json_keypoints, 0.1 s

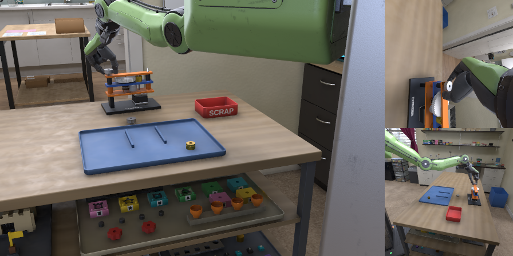R 711 -399 987, -2 -50 -87, 98 17 -12, 16, tips 15 26 124, 15 70 126, 6 45 64, -10 43 57. Base. Camera -135 445 1245, 51 -78 -36, -84 -54 -1
{"arm": {"points": [713.0, -339.2, 1091.0, 693.5, -402.2, 989.1, 728.8, -395.9, 984.9], "thumb": [15.0, 26.0, 123.8], "index": [14.7, 69.6, 125.6], "middle": [6.3, 44.5, 64.4], "ring": [-10.4, 42.7, 57.3]}, "base": [0.0, 0.0, 0.000]}

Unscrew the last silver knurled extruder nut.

{"arm": {"points": [729.9, -375.1, 1103.9, 693.4, -398.7, 990.3, 731.7, -405.3, 986.1], "thumb": [15.1, 23.6, 123.9], "index": [14.9, 70.7, 125.7], "middle": [6.3, 44.3, 64.1], "ring": [-10.4, 42.7, 57.4]}}
